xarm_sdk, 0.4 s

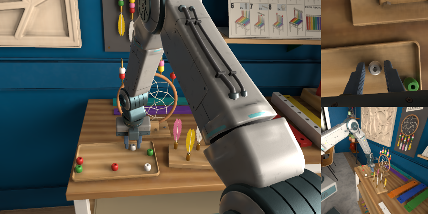R 636 -124 27, 22 -11 -97, -45 -89 0, 31. Base. Camera -22 242 590, 71 -52 -48, -56 -82 5
arm.set_servo_cartesian([636.5, -123.6, 27.2, -179.8, -14.4, -26.7])
arm.set_gripper_position(237)
base.move(0.0, 0.0, 0.0)

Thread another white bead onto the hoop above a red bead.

arm.set_servo_cartesian([636.2, -124.2, 23.1, -179.8, -14.4, -26.7])
base.move(-0.1, 0.2, 0.0)
